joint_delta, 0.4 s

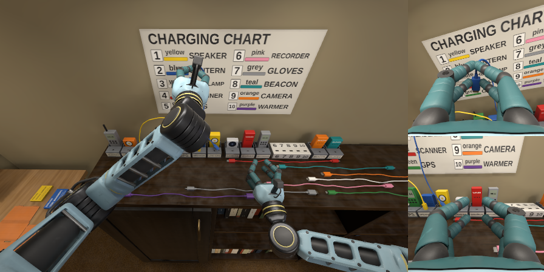R joints 28 61 -80 128 123 73 16, 474 -193 118, 100 0 0, 0 -100 0, 20, tips 19 -19 131, 19 18 131, -19 19 131, -19 -18 131. L joints 51 11 -50 117 157 84 -55, 577 31 389, 100 0 0, 0 -97 -26, 0, tips 19 3 131, 19 -6 132, -19 -13 130, -19 13 130. Torso joints 871. Base. Head 0 43. Camera 137 -1 576, 73 0 -68, 0 -100 0

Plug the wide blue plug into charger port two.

R500500500500500500500499t500500500i500501500m500500501r500500501 L468476520538476519456501t500472480i500541466m500538472r500461473 B500500500 E500500
